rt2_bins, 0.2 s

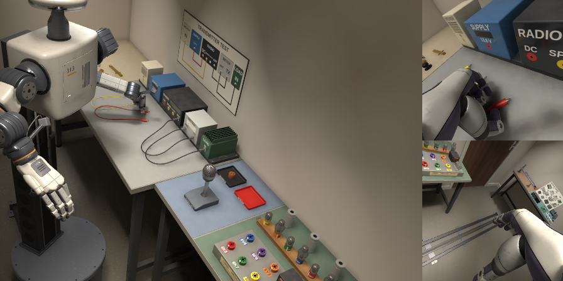R 423 -479 436, 0 0 -100, 100 0 0, 96, tips 15 -12 123, 21 106 124, 4 106 125, -13 107 122, -28 104 102. L 63 622 16, 19 17 -97, 45 -89 -7, 14, tips 17 -26 106, 17 -67 108, 6 -43 74, -10 -40 66, -21 -39 60. Base. Camera 1001 -1082 1270, -24 78 -58, 90 41 17

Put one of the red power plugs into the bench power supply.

0 128 128 128 128 128 128 0 128 128 128 128 128 128 128 128 128 128 128 128 128 128 128 130 129 120 128 128 128 216 128 128 128 128 128 128 128 128 128 128 128 128 128 128 128 128 128 128
